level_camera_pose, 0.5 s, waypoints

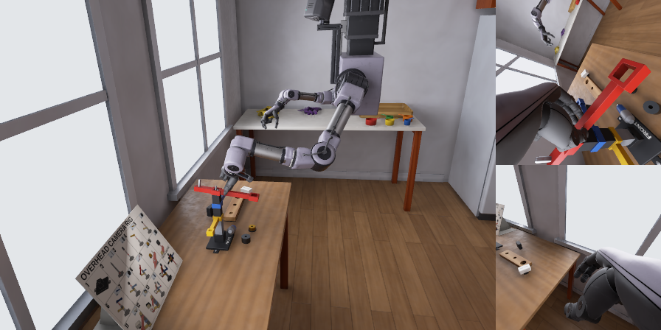R 114 598 2069, -1 88 -47, -100 0 2, 48, tips 15 16 124, 23 78 126, 5 79 125, -11 40 66, -27 38 59. L -118 639 1287, -44 89 10, -22 0 -98, 15, tips 15 -32 124, 22 -63 125, 5 -62 125, -12 -43 55, -28 -41 51. Base. Camera 897, -2 38 92, 100 5 0
R528650767499588453400500502048t500500500i500500500m500500500r500500500l500500500 L471660572456589510478500402015t500500500i500500500m500500500r500500500l500500500 B500500500

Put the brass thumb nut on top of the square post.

R528650767498588453400500504048i501500500r500500499 L473655572456589510478500402033t500509500i501492500m500491500r500503508l500501504
